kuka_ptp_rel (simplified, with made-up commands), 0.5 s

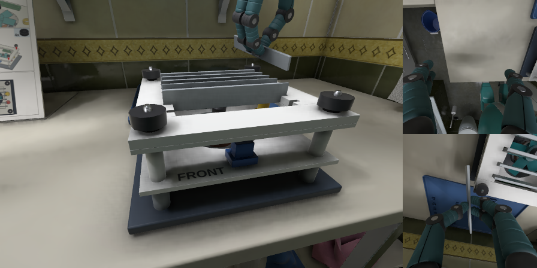R joints 107 67 -61 118 85 -94 -36, 501 -154 879, 21 -1 -98, -35 93 -8, 0, tips 0 -10 145, 12 7 146, -12 7 146. L joints 75 82 -18 131 -77 110 -21, 382 269 903, 0 0 -100, 0 -100 0, 126, tips 0 75 145, 12 -74 147, -12 -74 147. Torso joints 350. Base. Head -8 29. Camera 180 -13 896, 86 -12 -49, -14 -99 0

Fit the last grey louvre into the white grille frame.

R: PTP_REL {A1 1.54, A2 -2.90, A3 1.39, A4 4.99, A5 6.81, A6 -3.26, A7 -16.02}
